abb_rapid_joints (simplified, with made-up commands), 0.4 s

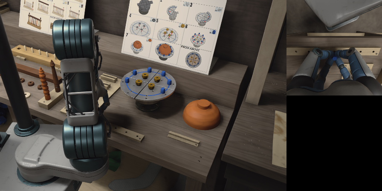R joints 9 -110 8 125 0 47 -12, 166 276 49, 0 0 -100, -38 92 0, 12, tips 0 -15 157, 16 0 157, 0 16 156, -15 0 157. Torso joints 572. Base. Camera 424 -576 786, -6 80 -60, 100 8 0
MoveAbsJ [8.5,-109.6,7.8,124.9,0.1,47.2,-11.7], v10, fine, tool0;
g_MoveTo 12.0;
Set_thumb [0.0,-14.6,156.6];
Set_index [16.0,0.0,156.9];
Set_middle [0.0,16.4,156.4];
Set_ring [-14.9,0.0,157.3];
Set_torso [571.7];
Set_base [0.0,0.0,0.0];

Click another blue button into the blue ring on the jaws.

MoveAbsJ [7.2,-95.9,5.3,111.5,0.0,63.2,-23.8], v300, fine, tool0;
g_MoveTo 0.3;
Set_thumb [0.0,-0.9,149.3];
Set_index [-5.8,0.0,144.4];
Set_middle [0.0,-3.3,144.6];
Set_ring [6.8,0.0,144.4];
Set_base [0.2,0.0,0.0];
